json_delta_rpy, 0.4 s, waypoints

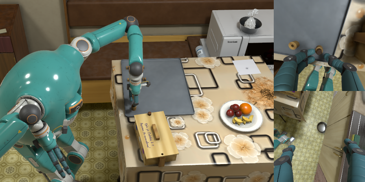R 286 -377 1083, 39 -1 -92, 62 -73 28, 126, tips 0 -75 146, 12 74 147, -12 74 147. L 364 258 816, -2 3 -100, 51 -86 -3, 22, tips 0 20 145, 12 -19 146, -12 -19 147. Base. Camera 775 -1070 2241, -21 69 -70, 95 32 3

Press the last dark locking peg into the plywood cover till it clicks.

{"right": {"position": {"x": 0.0, "y": 0.0, "z": -0.1}}, "left": {"position": {"x": 0.0, "y": -0.1, "z": -15.3}, "rotation": {"roll": 0.0, "pitch": -0.1, "yaw": -0.1}, "grip": 0.17, "thumb": {"thumb_x": 0.0, "thumb_y": -0.2, "thumb_z": 0.0}, "index": {"index_x": 0.0, "index_y": 0.4, "index_z": 0.0}, "middle": {"middle_x": 0.0, "middle_y": 0.4, "middle_z": 0.0}}}
